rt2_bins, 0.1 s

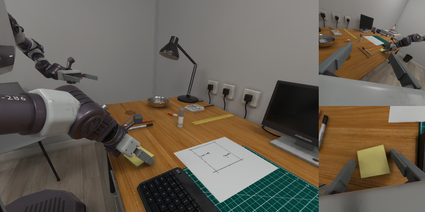R 493 -297 16, 60 22 -77, 34 -94 0, 98. L 370 144 206, 65 -76 -8, -76 -65 5, 104. Camera 346 -697 348, 45 83 -34, 89 -46 4

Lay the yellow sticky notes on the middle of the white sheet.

0 128 127 128 128 128 128 91 128 128 128 128 128 128 0
